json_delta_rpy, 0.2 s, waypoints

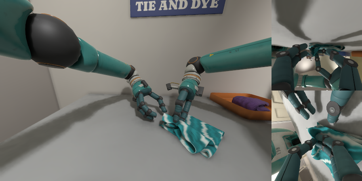R 462 -98 35, -59 42 -68, 56 -39 -73, 0, tips 0 -9 146, 12 5 147, -12 5 148. L 505 -42 31, -61 -57 -56, 69 -73 -1, 50, tips 0 34 145, 12 -33 146, -12 -33 146. Base. Head 6 17. Camera 195 10 208, 95 10 -29, 10 -99 0

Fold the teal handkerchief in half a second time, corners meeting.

{"right": {"position": {"x": -0.9, "y": 1.0, "z": 0.3}, "rotation": {"roll": 0.0, "pitch": -0.2, "yaw": 0.4}, "thumb": {"thumb_x": 0.0, "thumb_y": 12.6, "thumb_z": -5.5}, "index": {"index_x": 0.0, "index_y": -7.7, "index_z": -3.5}, "middle": {"middle_x": 0.0, "middle_y": -11.0, "middle_z": -4.6}}, "left": {"position": {"x": 0.0, "y": -0.1, "z": -0.1}, "grip": 0.40, "thumb": {"thumb_x": 0.0, "thumb_y": -0.5, "thumb_z": 0.0}, "index": {"index_x": 0.0, "index_y": -0.3, "index_z": 0.0}, "middle": {"middle_x": 0.0, "middle_y": -0.3, "middle_z": 0.0}}}
